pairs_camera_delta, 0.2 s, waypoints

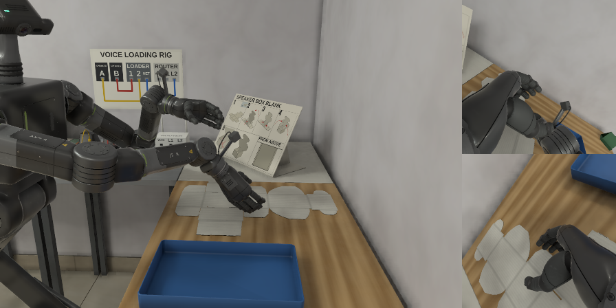R 72 113 1186, 51 27 81, 45 73 -52, 64, tips 15 7 124, 21 86 126, 4 87 125, -12 87 122, -28 94 107. L -70 -104 1167, 44 54 -72, -89 16 -43, 64, tips 15 -7 124, 21 -86 126, 4 -87 125, -12 -87 122, -28 -94 107. Base. Camera 555, 0 -95 -31

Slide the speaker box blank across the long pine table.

R: position x=+5 y=+15 z=+8 rotation rx=-0.1 ry=+0.2 rz=+0.0 grip=-21 thumb thumb_x=+0 thumb_y=+12 thumb_z=+0 index index_x=+0 index_y=-11 index_z=+0 middle middle_x=+0 middle_y=-12 middle_z=+0 ring ring_x=+0 ring_y=-12 ring_z=+0 little little_x=+0 little_y=-15 little_z=+2 | L: position x=+30 y=+22 z=+55 rotation rx=-1.5 ry=-7.4 rz=+6.7 grip=-20 thumb thumb_x=+0 thumb_y=-11 thumb_z=+0 index index_x=+0 index_y=+11 index_z=+0 middle middle_x=+0 middle_y=+12 middle_z=+0 ring ring_x=+0 ring_y=+12 ring_z=+0 little little_x=+0 little_y=+15 little_z=+2 | base forward=+0 left=+0 turn_left=+0.0
